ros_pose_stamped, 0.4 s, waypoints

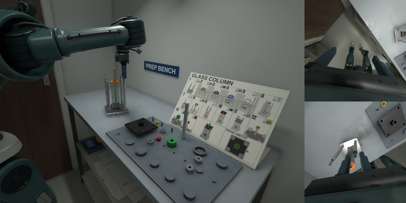R 505 -311 230, 0 0 -100, -87 -49 0, 30. L 393 137 338, 0 0 -100, 0 -100 0, 110. Base. Camera -299 -676 412, 91 22 -36, 25 -97 3
right_pose: {position: {x: 0.5045, y: -0.3111, z: 0.2299}, orientation: {x: -0.862, y: 0.507, z: -0.002, w: 0.000}}
right_gripper: {position: 0.0303}
left_pose: {position: {x: 0.3932, y: 0.1374, z: 0.3381}, orientation: {x: 1.000, y: 0.001, z: 0.000, w: 0.000}}
left_gripper: {position: 0.1100}
base: {forward: 0.0000, left: 0.0000, turn_left: 0.000}

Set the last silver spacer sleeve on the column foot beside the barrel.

right_pose: {position: {x: 0.4369, y: -0.4393, z: 0.2345}, orientation: {x: -0.862, y: 0.507, z: -0.003, w: 0.000}}
right_gripper: {position: 0.0363}
left_pose: {position: {x: 0.3931, y: 0.1374, z: 0.3384}, orientation: {x: 1.000, y: 0.001, z: 0.000, w: 0.000}}
base: {forward: -0.0001, left: 0.0000, turn_left: 0.000}
